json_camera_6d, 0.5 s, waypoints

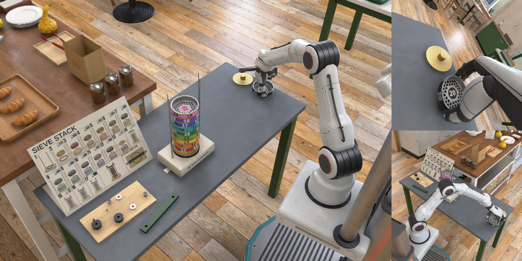R 338 -221 1990, 17 70 70, 7 -72 70, 99, tips 21 6 177, 34 126 178, 9 126 178, -14 58 84, -30 58 75. Base. Camera 1303, 0 -70 -72
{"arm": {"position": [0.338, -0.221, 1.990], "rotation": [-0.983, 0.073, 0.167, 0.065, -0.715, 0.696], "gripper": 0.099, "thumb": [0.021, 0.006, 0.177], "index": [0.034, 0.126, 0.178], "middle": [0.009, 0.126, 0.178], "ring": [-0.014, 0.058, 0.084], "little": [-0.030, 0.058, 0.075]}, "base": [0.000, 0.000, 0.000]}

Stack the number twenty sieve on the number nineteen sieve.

{"arm": {"position": [0.312, -0.227, 1.915], "rotation": [-0.985, 0.116, 0.127, 0.005, -0.718, 0.696], "gripper": 0.084, "thumb": [0.022, 0.022, 0.177], "index": [0.033, 0.120, 0.178], "middle": [0.009, 0.118, 0.177], "ring": [-0.015, 0.060, 0.080], "little": [-0.031, 0.059, 0.073]}, "base": [0.000, 0.000, 0.000]}
